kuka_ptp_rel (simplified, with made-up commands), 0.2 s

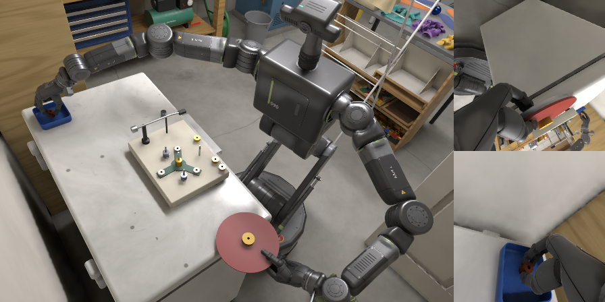R joints 102 56 -115 41 -94 38 -149, 636 -655 885, 11 -7 -99, 80 -58 14, 13, tips 15 32 124, 25 59 126, 6 62 125, -10 43 56, -22 42 51. L joints 57 62 -66 76 146 -71 81, 491 252 856, 4 -97 24, -1 24 97, 10, tips 15 -35 124, 23 -60 125, 6 -60 125, -10 -43 56, -22 -41 51. Torso joints 224. Base. Camera 914 362 1756, -54 -38 -75, -67 74 10

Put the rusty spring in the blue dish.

R: PTP_REL {A1 -0.88, A2 -0.19, A3 0.07, A4 -0.36, A5 0.16, A6 -0.71, A7 0.12}
R: GRIP(0.0)
L: GRIP(0.0)
